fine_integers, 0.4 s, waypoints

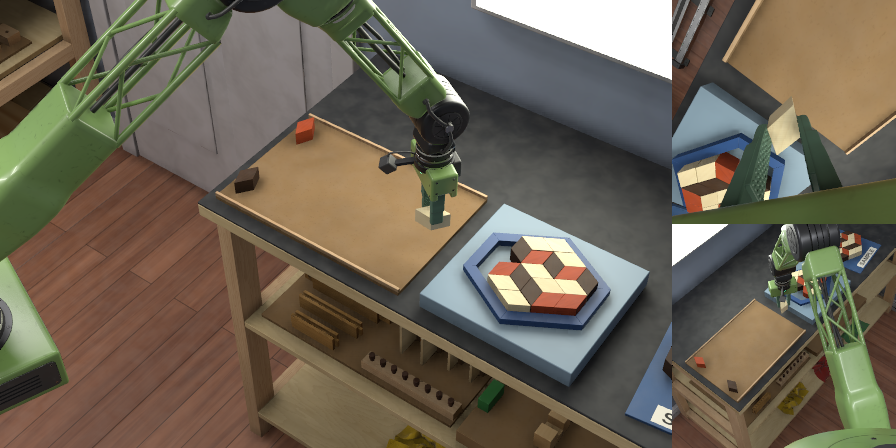R 868 -150 107, 0 0 -100, 26 97 1, 31. Base. Camera 39 -1288 1485, 34 62 -70, 85 -52 -4
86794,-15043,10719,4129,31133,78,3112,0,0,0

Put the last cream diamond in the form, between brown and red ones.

91567,-22863,10613,8576,30249,-28,2137,7,-2,-2
